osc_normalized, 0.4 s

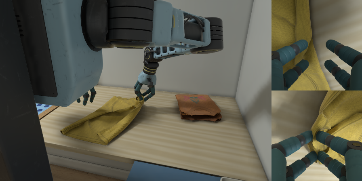R 521 -145 75, 7 26 -96, -37 90 21, 0, tips 19 -11 129, 19 6 127, -19 6 129, -19 -5 128. L 390 91 93, 1 -1 -100, 41 91 0, 26, tips 19 21 131, 19 -21 131, -19 -21 131, -19 21 131. Base. Camera -325 -361 465, 89 26 -38, 27 -96 -2

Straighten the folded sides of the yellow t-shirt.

[0.000, 0.002, 0.001, 0.000, 0.000, 0.000, 1.00, 0.000, 0.000, 0.000, 0.000, 0.000, 0.000, 0.000, 0.000, 0.000, 0.000, 0.000, 0.000, -0.284, 0.080, -0.008, 0.000, 0.000, 0.025, 0.53, 0.000, 0.000, 0.000, 0.000, 0.000, 0.000, 0.000, 0.000, 0.000, 0.000, 0.000, 0.000, 0.000, 0.000, 0.000]
